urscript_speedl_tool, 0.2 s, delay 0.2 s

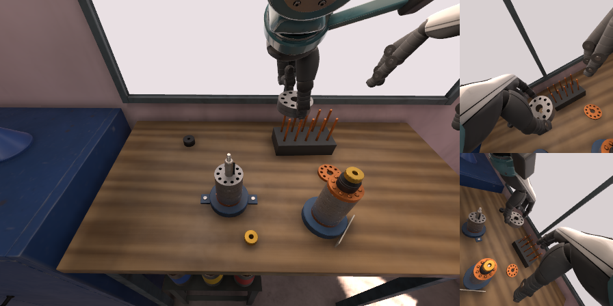R 251 143 244, 0 100 0, -40 0 91, 96, tips 15 -12 123, 21 106 124, 4 106 125. L 111 182 303, 24 97 2, 7 0 -100, 34, tips 15 -13 124, 15 -79 125, 7 -45 63. Base. Head 1 46. Camera 1267, 0 72 69, 100 0 0

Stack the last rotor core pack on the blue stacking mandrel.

speedl(in_tool([0.000, 0.000, 0.000, 0.00, 0.00, 0.00]), a=5) # right
rq_move(0) # right
set_thumb([0.000, 0.000, 0.000]) # right
set_index([0.000, 0.000, 0.000]) # right
set_middle([0.000, 0.000, 0.000]) # right
speedl(in_tool([-0.173, 0.013, -0.040, 0.32, 0.00, -1.32]), a=5) # left
rq_move(204) # left
set_thumb([0.000, 0.000, 0.000]) # left
set_index([0.000, 0.000, 0.000]) # left
set_middle([0.000, 0.000, 0.000]) # left
set_base([0.000, 0.000, 0.00])
set_head([0.00, 0.00])
